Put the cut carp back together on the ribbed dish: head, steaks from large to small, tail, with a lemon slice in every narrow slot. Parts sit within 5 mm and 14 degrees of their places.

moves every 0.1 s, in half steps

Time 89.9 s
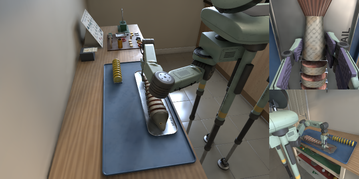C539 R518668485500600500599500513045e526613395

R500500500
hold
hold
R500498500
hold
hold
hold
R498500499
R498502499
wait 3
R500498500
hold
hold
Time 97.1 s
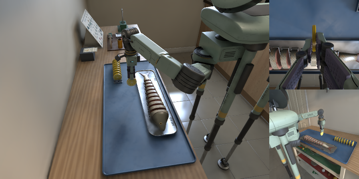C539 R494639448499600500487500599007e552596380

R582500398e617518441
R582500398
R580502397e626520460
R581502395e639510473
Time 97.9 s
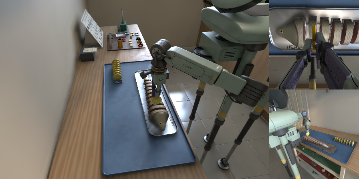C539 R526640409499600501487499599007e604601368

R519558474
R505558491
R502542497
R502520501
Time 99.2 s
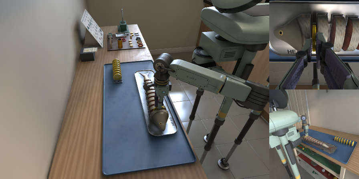C539 R528653405500600500487500599007e609606367

R500510500
R500510500
R500508500
R500504500
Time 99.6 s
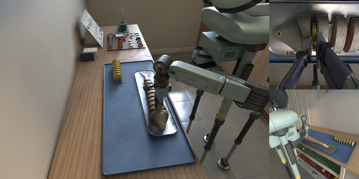C539 R528656405500600500487500599007e609607367

hold
hold
R500500500500500500506
hold
hold
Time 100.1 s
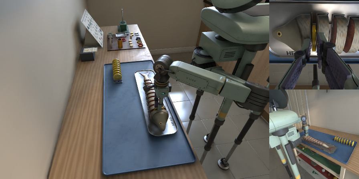C539 R528656405500600500487500599013e609607367

hold
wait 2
R500488500500500500505
R499474502
R491466511
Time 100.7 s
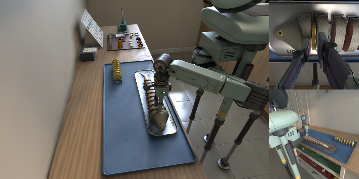C539 R528653405500600500487500599018e609606367

R480470525
R462482550
R444492571
R432500587
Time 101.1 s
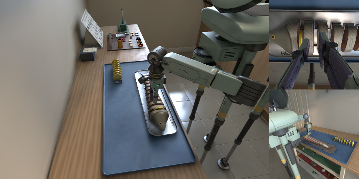C539 R521649415500600500487500599018e597600368

R427502596
R423500601e365492520
R423500601e361508527
R422502600e371498540
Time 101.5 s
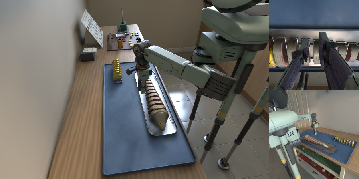C539 R506649435501600500487500599018e570597372

R421502601e372504550
R423500601e376518555
R422500602e385512565
R422502600e397500575
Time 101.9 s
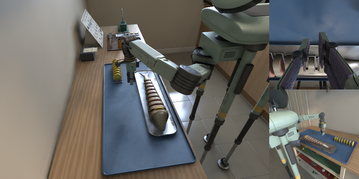C539 R490649455501600500487500599018e544598384

R421500601
R422502600
R423500598
R428500590
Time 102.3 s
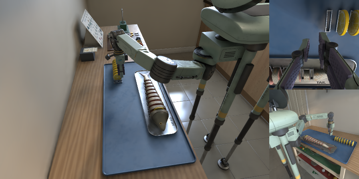C539 R474649476501600499487501599018e526597403

R438500577
R455502554
R473502533
R487500513
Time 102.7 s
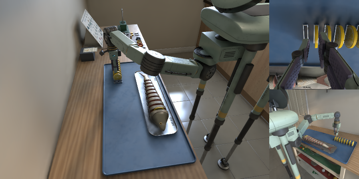C539 R464649488501600499487501599018e517598416

hold
hold
hold
R503506499
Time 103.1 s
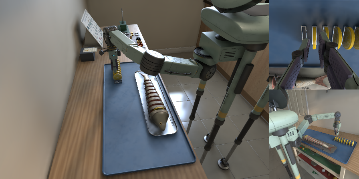C539 R464649489500600500487500599018e517598417

R508514503
R512526503
R512534503
R509532501
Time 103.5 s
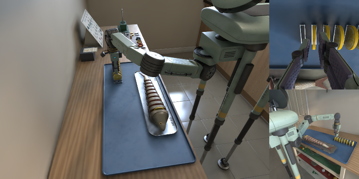C539 R465653489500600500487500599018e517599415

R504524500500500500490
R503514499
R500508500
hold
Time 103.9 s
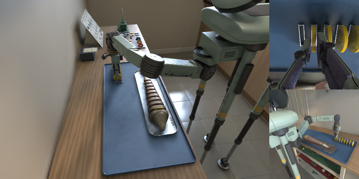C539 R466657489500600500487500599007e517601415

hold
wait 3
R500486500
R500468500
R501438498
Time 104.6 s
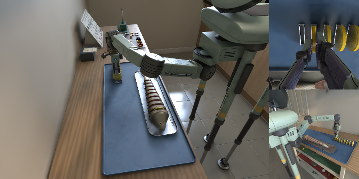C539 R466655489500600500487500599007e517599415

R505420496
R516422482
R531440461
R552466431
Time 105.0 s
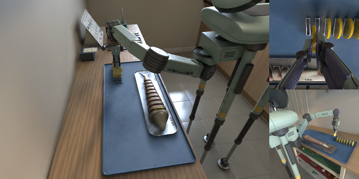C539 R470640486500600500487500599007e522592413

R568488413e562498411
R581500400e575508398
R582502398
R583500396
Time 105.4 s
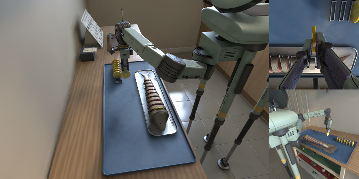C539 R485638466499600500487500599007e537593394

R583500396
R584502395
R586502396
R586502396
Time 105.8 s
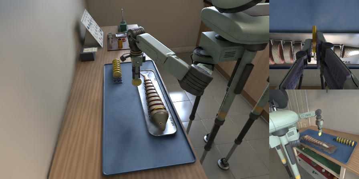C539 R502638445499600500487500599007e558596377

R583500396
R584500395e638516459
R581502400e639512473
R572508410e635502487
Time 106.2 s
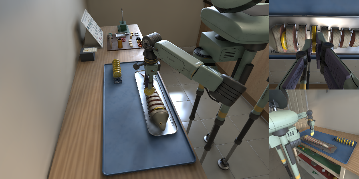C539 R519638424499600500487500599007e586601368

R555520430e604508496
R534544457e564520495
R515564479e531532491
R504562493
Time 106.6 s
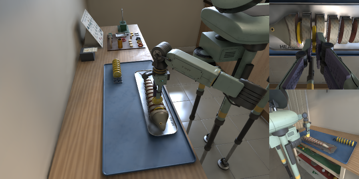C539 R527646414500600500487500599007e601605367

R500544500
R500520500
hold
hold
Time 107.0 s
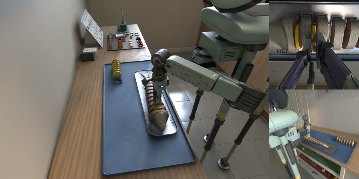C539 R527652414500600500487500599007e601607366

hold
R499502502
R499504502
R499508502
R500508500
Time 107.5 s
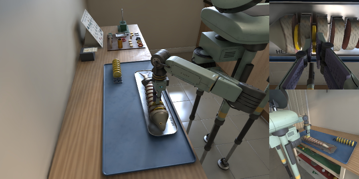C539 R527653414500600500487500599007e601608366

R500510500
R500510500
R500512500
R500510500
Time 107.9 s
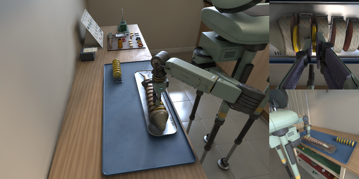C539 R527656414500600500487500599007e601609366

R500508500
hold
hold
R500500500500500500506
hold
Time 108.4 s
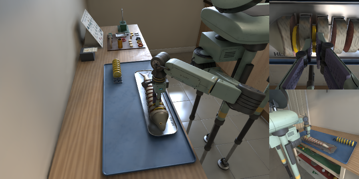C539 R527656414500600500487500599007e601609365

hold
hold
hold
hold
R500488500500500500505
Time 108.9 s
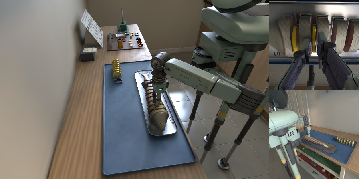C539 R527656414500600500487500599013e601609365

R499476502
R494466510
R481464523
R462476547
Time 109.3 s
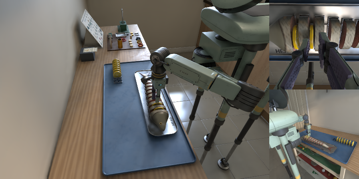C539 R526651416500600500487500599018e598605366

R445492570
R432500587
R427500596
R423500598e374472540
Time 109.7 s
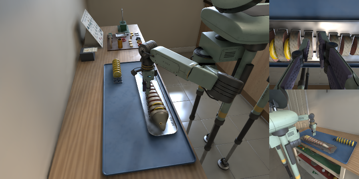C539 R512649433501600500487500599018e576597371

R423500598e367506540
R422500600e370512547
R422502600e380502560
R422502600501500503500
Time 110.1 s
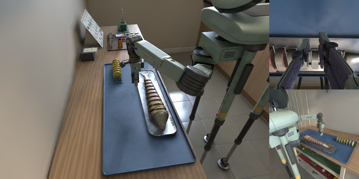C539 R496649453501600500487500599018e550597381

R422500600
R422500600e398516581
R423500598e402532583
R422502600e411526591
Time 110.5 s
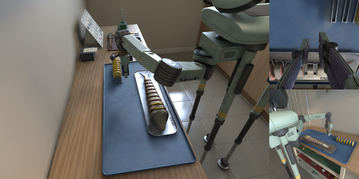C539 R481649473501600500487500599018e529598398

R423502598
R429502588
R438502577
R456500553
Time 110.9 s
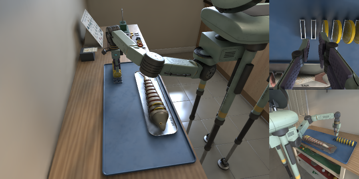C539 R466649492501600500487501599018e516600418

R473500533
R484500514
hold
R498502499
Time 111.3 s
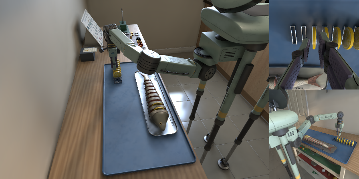C539 R462649496500600500487500599018e514600423

hold
hold
R504506500
R509514501
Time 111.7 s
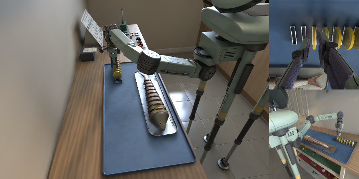C539 R463650496500600500487500599018e514600423

R513528501
R513538501
R509534501
R503524502500500500490
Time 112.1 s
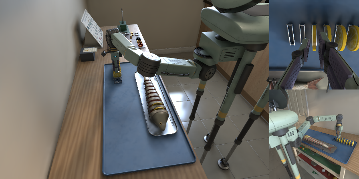C539 R465656497500600500487500599018e514603421

R502514501
R502508501
hold
hold
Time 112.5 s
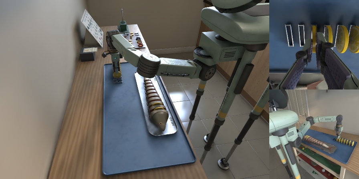C539 R465658497499600500487500599007e514603420

R500488500
R500470500501500498500
R500440500
R503420495
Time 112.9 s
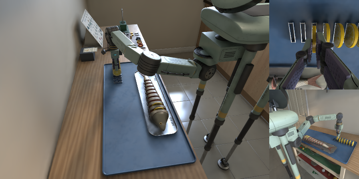C539 R465650497500600500487500599007e514601421

R516420482
R530438462
R551464437
R569486416
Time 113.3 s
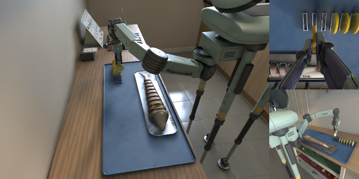C539 R473639488500600500487500599007e520594415

R579498403e566502397
R583502396e574510395
R583502396
R583502396
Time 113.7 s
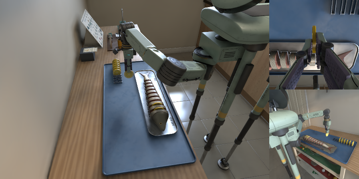C539 R490639467499600501487499599007e535595394

R586500396
R585500397
R585502397
R584502399e622518437
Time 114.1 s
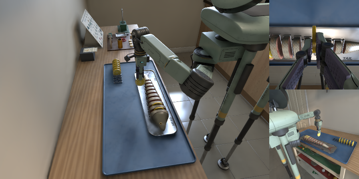C539 R505639449499600501487499599007e556599377

R583502396e637512446
R580502401e642504461
R570508414498500499500e633502474
R557520432e605514483
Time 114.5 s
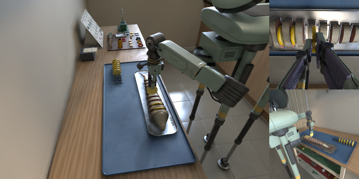C539 R522640427499600500487500599007e584601368

R535544458
R515564479
R504562493
R501542498
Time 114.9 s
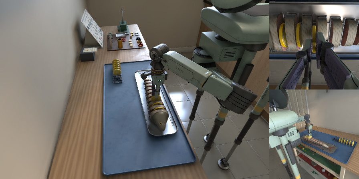C539 R526651423500600500487500599007e593608365

R502520501
hold
R500500500
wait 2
R500502500
R500506500
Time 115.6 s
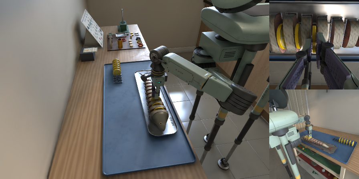C539 R526653423500600500487500599007e593609365

R500508500
R499510502
R499510502
R500512500
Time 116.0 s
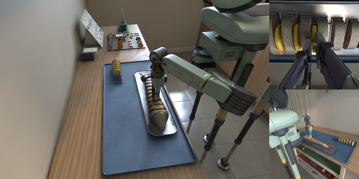C539 R526655423500600500487500599007e593610365

R500512500
R500510500
R500506500
hold
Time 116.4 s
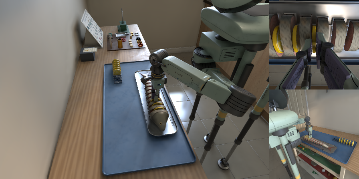C539 R526657423500600500487500599007e593611365

hold
R500502500500500500506
hold
R500500500
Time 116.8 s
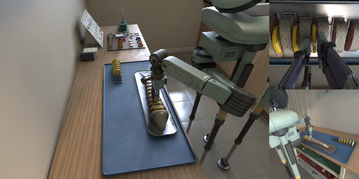C539 R526657423500600500487500599013e593611365

hold
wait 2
R500488500500500500505
R499476502
R492464509
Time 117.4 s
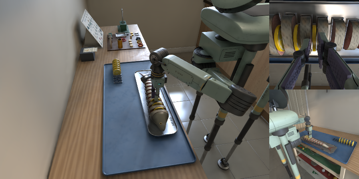C539 R526654423500600500487500599017e593609365

R482462522
R462472547
R446490568
R433500585
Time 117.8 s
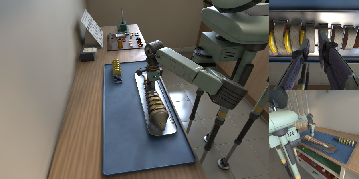C539 R519649432500600500487500599018e581602368

R426500593
R423500598
R423500598502500501500e380486557
R421500601e370516561
